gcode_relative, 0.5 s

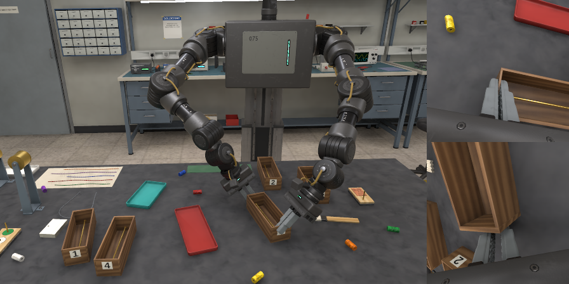R 510 -62 24, -6 54 -84, 32 -79 -53, 11. L 698 15 46, 24 -63 -74, -93 -37 0, 3. Base. Camera 1492 -102 635, -92 -9 -37, -9 100 -2

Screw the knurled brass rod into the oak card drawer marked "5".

T1 G91 G1 X3.4 Y2.9 Z0.4 A-5.3 B-1.8 C-0.1 S25.5
T2 G91 G1 X0.0 Y0.0 Z0.0 A0.0 B0.0 C0.0 S0.2
